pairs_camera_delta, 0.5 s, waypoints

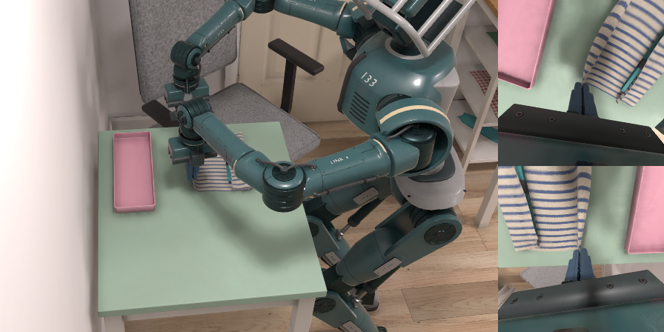R -166 -117 1909, -4 77 63, -94 18 -28, 2. L -142 22 1764, -9 69 72, 94 -18 28, 2. Base. Camera 1290, 6 -73 -68

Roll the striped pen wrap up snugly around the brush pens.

R: position x=+94 y=-41 z=-25 rotation rx=+0.0 ry=+0.3 rz=-0.3 grip=-2 | L: position x=+94 y=-42 z=-24 rotation rx=-0.1 ry=+0.3 rz=-0.4 grip=-2 | base forward=+0 left=+0 turn_left=+0.0
